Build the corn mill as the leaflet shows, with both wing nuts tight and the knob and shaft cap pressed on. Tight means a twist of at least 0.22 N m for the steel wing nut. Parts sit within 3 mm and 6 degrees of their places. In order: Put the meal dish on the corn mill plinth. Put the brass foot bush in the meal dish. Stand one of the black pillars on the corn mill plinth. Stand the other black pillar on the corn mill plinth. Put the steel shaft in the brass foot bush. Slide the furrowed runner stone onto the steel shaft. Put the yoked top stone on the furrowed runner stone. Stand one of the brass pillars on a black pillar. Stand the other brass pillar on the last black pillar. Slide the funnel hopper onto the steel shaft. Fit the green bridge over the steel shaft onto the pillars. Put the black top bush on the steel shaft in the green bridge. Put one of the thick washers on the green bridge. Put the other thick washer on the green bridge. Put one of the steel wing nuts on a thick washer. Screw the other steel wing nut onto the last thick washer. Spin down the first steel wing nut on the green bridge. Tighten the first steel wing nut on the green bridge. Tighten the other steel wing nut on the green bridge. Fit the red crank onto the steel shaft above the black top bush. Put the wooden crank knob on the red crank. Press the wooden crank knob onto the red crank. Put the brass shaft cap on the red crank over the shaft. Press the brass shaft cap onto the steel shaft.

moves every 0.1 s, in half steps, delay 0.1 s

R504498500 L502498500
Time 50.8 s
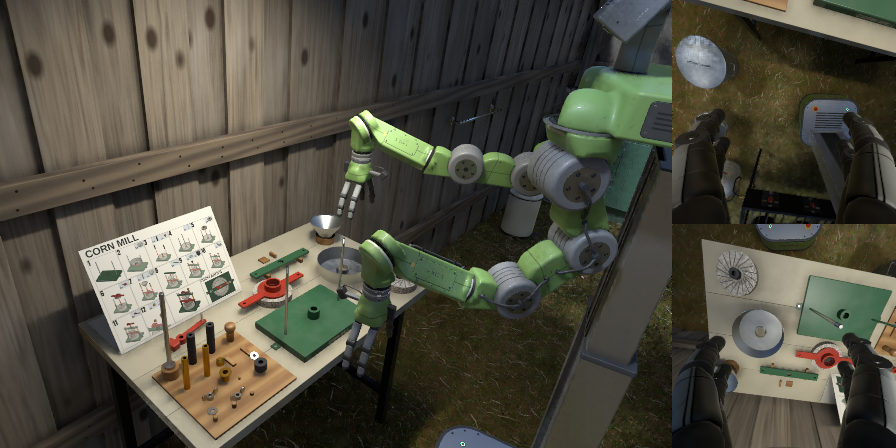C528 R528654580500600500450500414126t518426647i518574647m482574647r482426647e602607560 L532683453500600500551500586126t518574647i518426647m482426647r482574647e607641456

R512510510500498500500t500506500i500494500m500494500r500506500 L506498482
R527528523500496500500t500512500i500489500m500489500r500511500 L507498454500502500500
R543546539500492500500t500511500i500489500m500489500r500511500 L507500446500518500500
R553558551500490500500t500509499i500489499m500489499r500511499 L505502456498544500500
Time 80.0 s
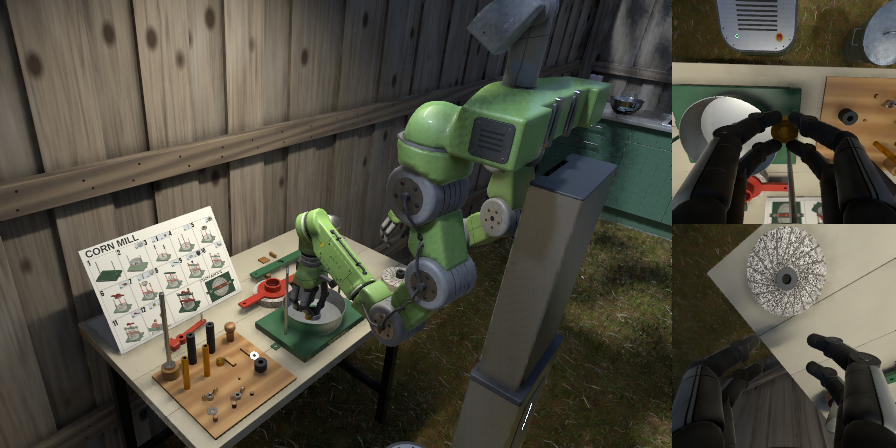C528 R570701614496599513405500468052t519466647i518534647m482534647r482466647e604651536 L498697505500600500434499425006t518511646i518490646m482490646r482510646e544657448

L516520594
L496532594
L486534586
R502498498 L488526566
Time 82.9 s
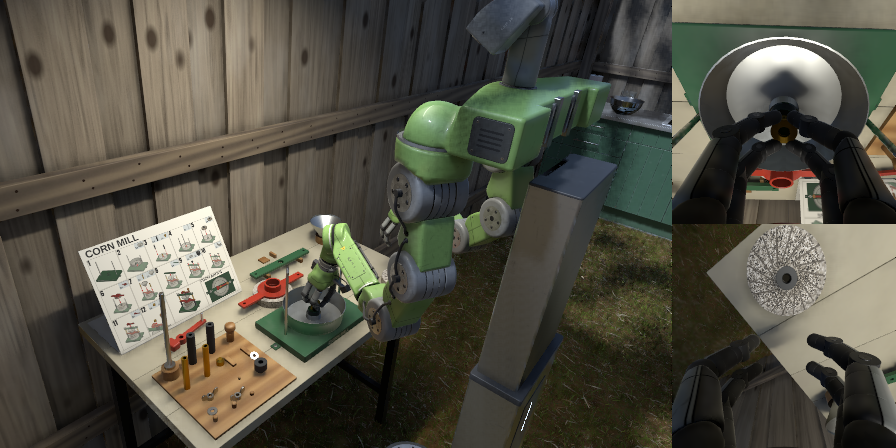C528 R570701614496599513405500468052t519466647i518534647m482534647r482466647e604651536 L501714534482597516434500425005t519510645i518489646m482490646r482510646e543662454

L502500496496500496500
L500500498494500492500
L498500500490500488500
L494502502486500484500i501511496m501510496r501489495
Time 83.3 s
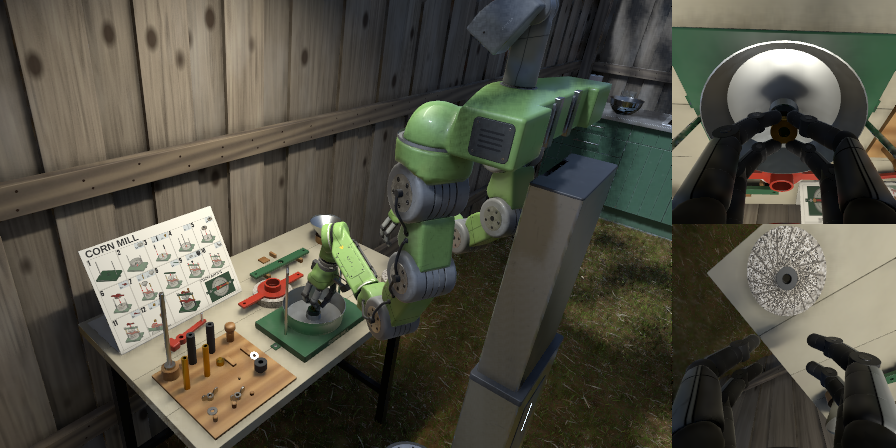C528 R571701614496599513405500468052t519466647i518534647m482534647r482466647e605651536 L501714534485598514434500425005t519510645i518489646m482490646r482510646e543661455

L494502502486500484500
L494502502488500486500
L496502502490500488500
L496504500492500492500
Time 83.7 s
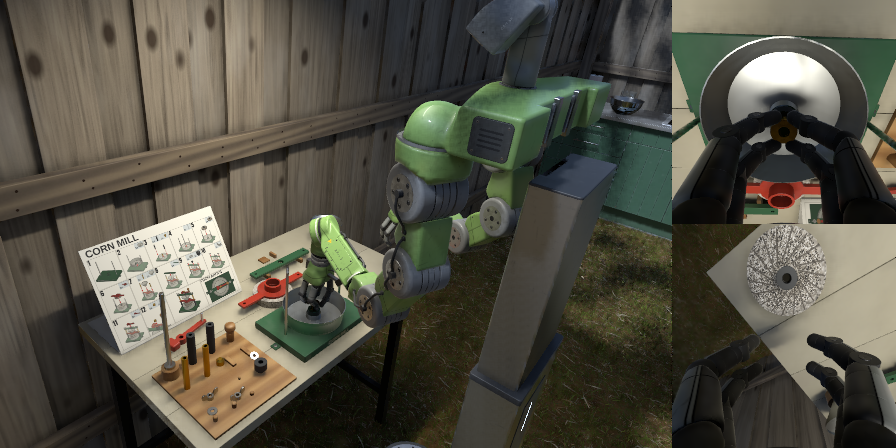C528 R570701614496599513405500468052t519466647i518534647m482534647r482466647e605651536 L500715535495600504434500425005t519510645i518489646m482490646r482510646e538659463

L498502498496500496500
hold
hold
L500506498
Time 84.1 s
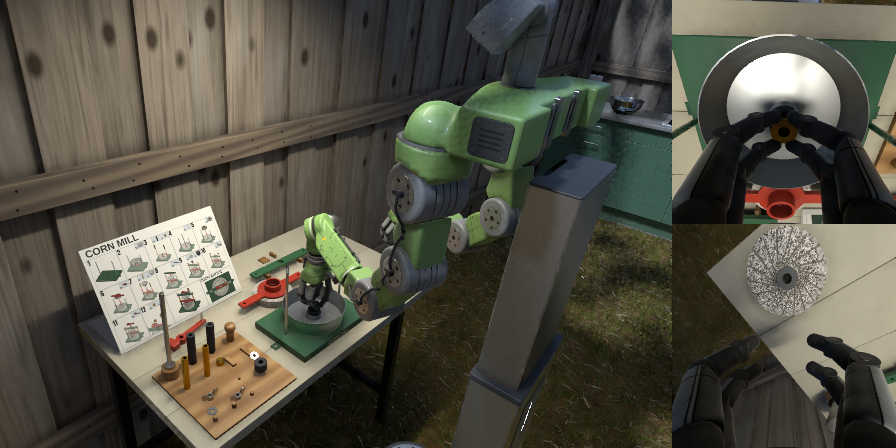C528 R570701614496599513405500468052t519466647i518534647m482534647r482466647e605651536 L500716535499600500434500425005t519510645i518489646m482490646r482510646e536658466

L500514498t499494497i501511495m501511495r501489495
hold
L500502498
hold
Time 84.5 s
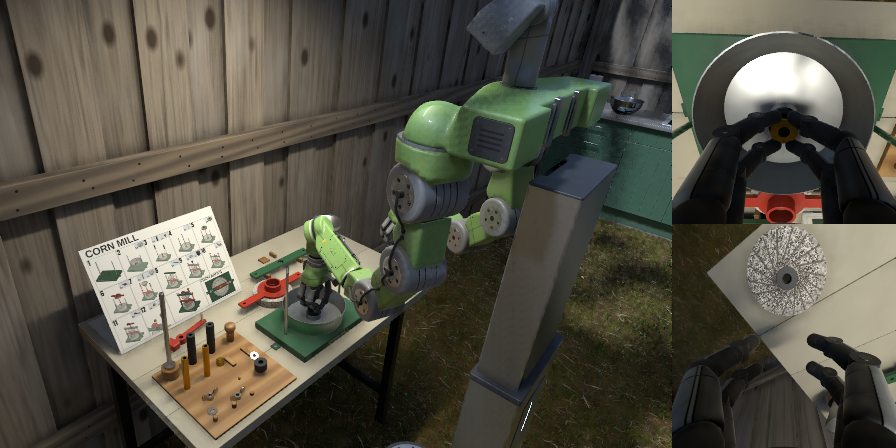C528 R570701614496599513405500468052t519466647i518534647m482534647r482466647e605651536 L500718535499600500434500425005t519511645i518490646m482490646r482510646e536658466

hold
Lt500495498i501508497m501508497r501492497
Lt500498499i500503499m500503499r500497499
Lt500501500i500499500m500499500r500501500
Lt500501500i500499500m500499500r500501500
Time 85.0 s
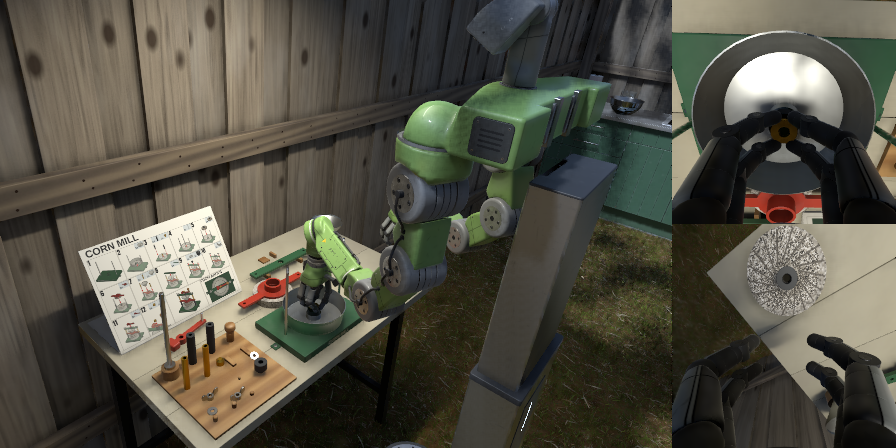C528 R570701614496599513405500468052t519466647i518534647m482534647r482466647e605651536 L500718535499600500434500425006t519511645i518489646m482489646r482511646e536658466

Lt500502500i500498500m500498500r500501500
Lt500502500i500498500m500498500r500502500
Lt500507500i500493500m500493500r500507500
Lt500513501i500486500m500486500r500515500
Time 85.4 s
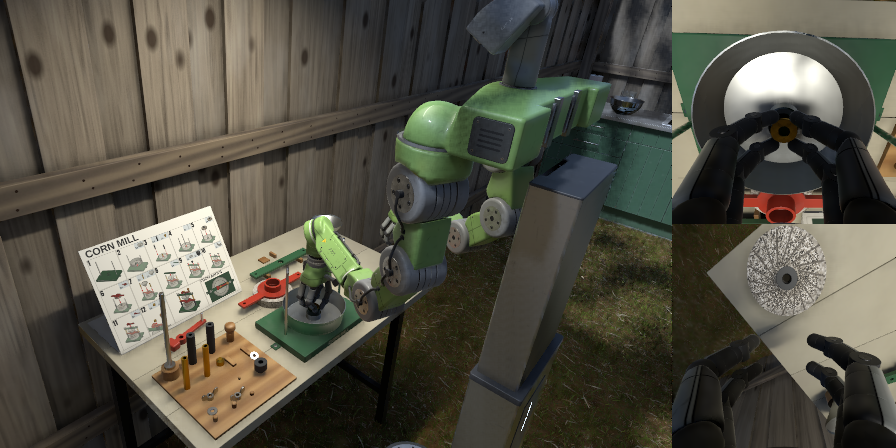C528 R570701614496599513405500468052t519466647i518534647m482534647r482466647e605651536 L500718535499600500434500425012t519514645i518486646m482487646r482513646e536658466

Lt500513501i500486500m500486500r500515500
Lt500508501i500490500r500510500
Li500496500
Lt500501500
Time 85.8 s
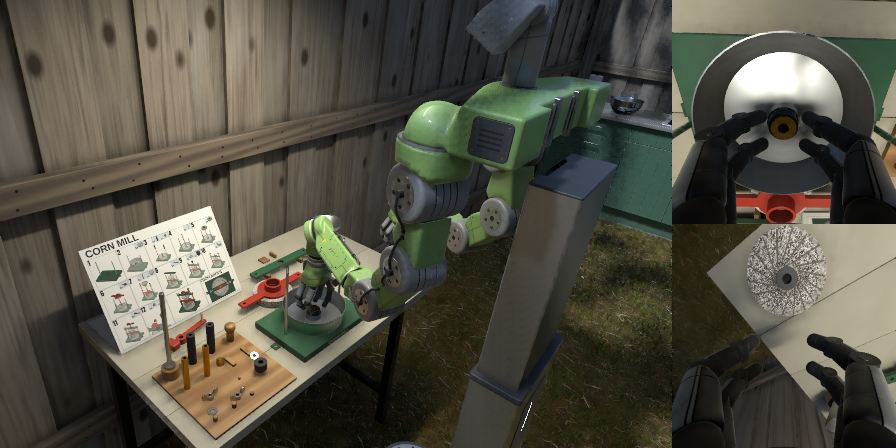C528 R570701614496599513405500468052t519466647i518534647m482534647r482466647e605651536 L500718535499600500434500425038t519527646i518473646m482473646r482527646e536658466

Lt500501500
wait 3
L500494498
L500472498
L498444498500498500500
L482424504502486502500
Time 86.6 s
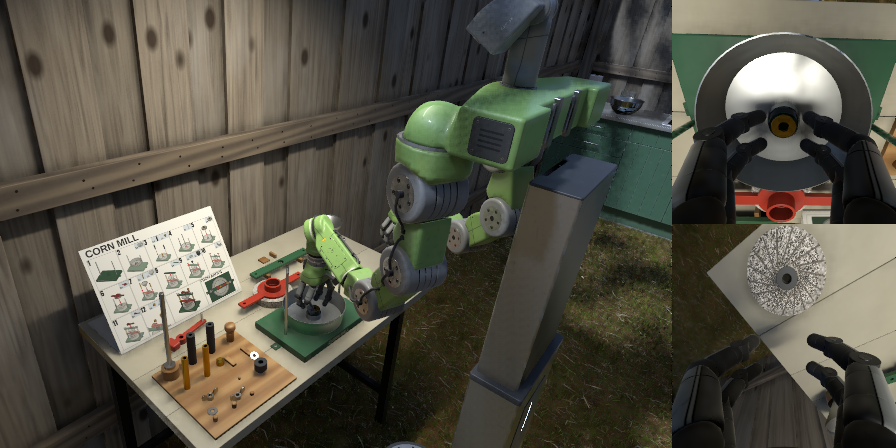C528 R570701614496599513405500468052t519466647i518534647m482534647r482466647e605651536 L500715535499600500434500425040t519528646i518472646m482472646r482528646e536658466

L464416513502474504500
L448412519502464504500
L438412521502456506500
L436414519502454506500
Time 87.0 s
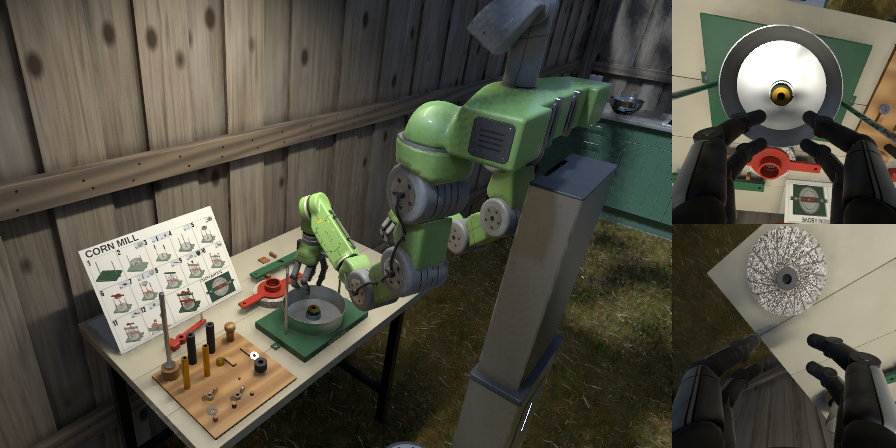C528 R571701614496599513405500468052t519466647i518534647m482534647r482466647e605651536 L493698538496600502448500415040t519528646i518472646m482472646r482528646e532653471

L434416518502452506500
L426426504502448508500
L418442486500442510500
L415472462498440510500e464482507
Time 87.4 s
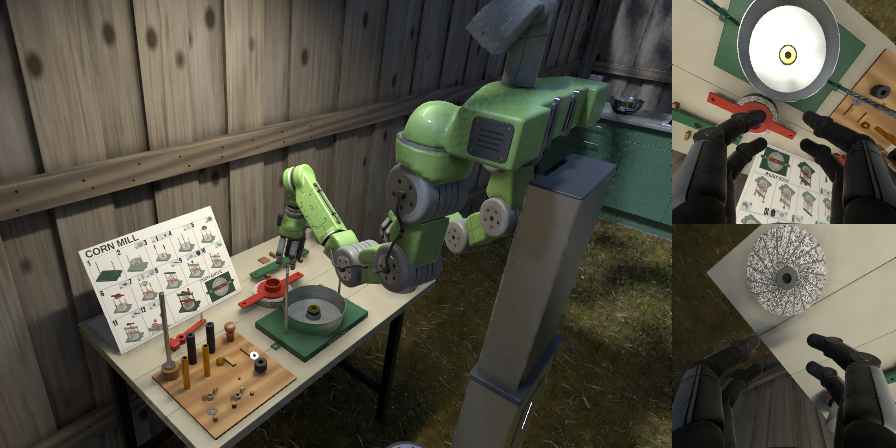C528 R570701614496599513405500468052t519466647i518534647m482534647r482466647e605651536 L478681541491600501482500402040t519528646i518472646m482472646r482528646e524643480

L419502442498444510500e470502493
L424524430496450508500
L430534424496452508500
L434538423496454508500
